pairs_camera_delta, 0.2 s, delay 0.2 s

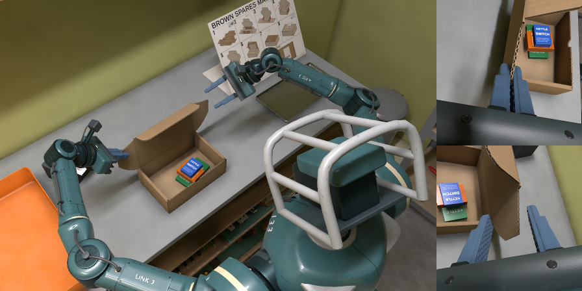R -15 -148 1252, -81 48 34, -53 -84 -6, 44. L -275 26 1180, 55 1 83, 65 61 -45, 2. Base. Camera 1131, 1 -62 -79

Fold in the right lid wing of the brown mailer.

R: position x=-6 y=-18 z=+30 rotation rx=-19.7 ry=+16.0 rz=-11.7 grip=-12 | L: position x=+0 y=+0 z=+0 rotation rx=+0.1 ry=+0.1 rz=+0.0 grip=-2
